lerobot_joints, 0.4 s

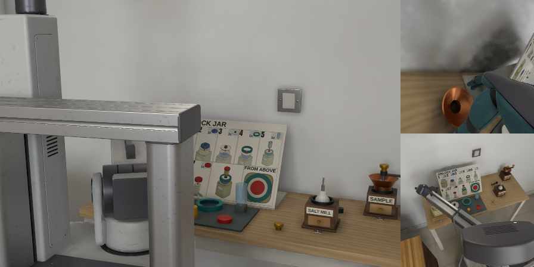R joints -27 92 245 -37 -87 82, 770 248 71, 0 0 -100, 57 -82 0, 93, tips 15 -10 122, 24 103 119, 7 105 123, -8 32 78, -18 32 70. Torso joints 541. Base. Camera -942 -459 594, 94 28 -21, 29 -96 0
{"j1.pos": -27.1, "j2.pos": 92.4, "j3.pos": 245.5, "j4.pos": -36.6, "j5.pos": -87.5, "j6.pos": 82.2, "grip.pos": 100, "thumb_x.pos": 14.9, "thumb_y.pos": -10.1, "thumb_z.pos": 122.1, "index_x.pos": 23.8, "index_y.pos": 103.4, "index_z.pos": 119.2, "middle_x.pos": 6.6, "middle_y.pos": 105.3, "middle_z.pos": 123.3, "ring_x.pos": -8.4, "ring_y.pos": 31.5, "ring_z.pos": 78.3, "little_x.pos": -18.2, "little_y.pos": 32.2, "little_z.pos": 70.1, "t1.pos": 541.3, "forward.pos": 0.0, "left.pos": 0.0, "turn_left.pos": 0.0}

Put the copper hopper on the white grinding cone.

{"j1.pos": -26.8, "j2.pos": 90.2, "j3.pos": 247.5, "j4.pos": -36.7, "j5.pos": -85.5, "j6.pos": 83.3, "grip.pos": 100, "thumb_x.pos": 14.9, "thumb_y.pos": -9.4, "thumb_z.pos": 122.2, "index_x.pos": 23.7, "index_y.pos": 103.3, "index_z.pos": 119.3, "middle_x.pos": 6.6, "middle_y.pos": 104.8, "middle_z.pos": 123.3, "ring_x.pos": -8.5, "ring_y.pos": 31.4, "ring_z.pos": 78.0, "little_x.pos": -18.1, "little_y.pos": 32.4, "little_z.pos": 70.5, "t1.pos": 541.4, "forward.pos": 0.0, "left.pos": -0.1, "turn_left.pos": 0.0}
